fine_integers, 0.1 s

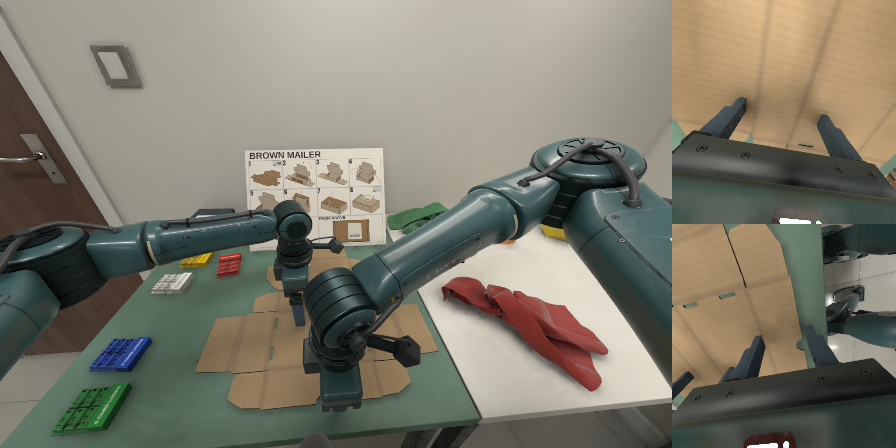R 292 -22 30, 12 -1 -99, -99 0 -12, 56. L 468 46 15, 0 0 -100, -100 -1 0, 100. Base. Camera 117 -7 428, 85 -6 -52, -8 -100 0
29227,-2204,2985,-21698,21600,-1328,5634,46789,4623,1468,-22365,22048,-34,9953,0,0,0

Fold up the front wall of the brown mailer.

29429,-2219,1985,-21723,21600,-1307,5632,46311,4544,-328,-22367,22008,-23,10000,-16,4,0
